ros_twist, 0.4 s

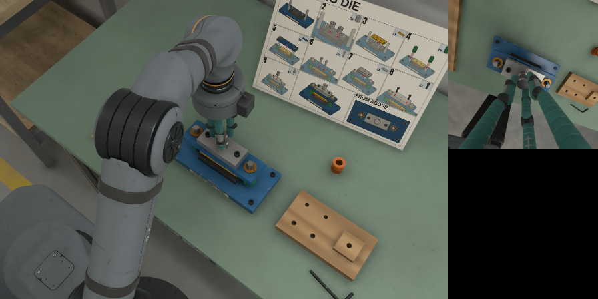R 470 -39 150, 0 0 -100, 92 -40 0, 27. Camera 111 -365 970, 36 32 -88, 61 -79 -4

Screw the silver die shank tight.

twist: {linear: {x: 0.000, y: 0.000, z: -0.001}, angular: {x: 0.00, y: 0.00, z: -2.10}}
gripper: {position: 0.000}
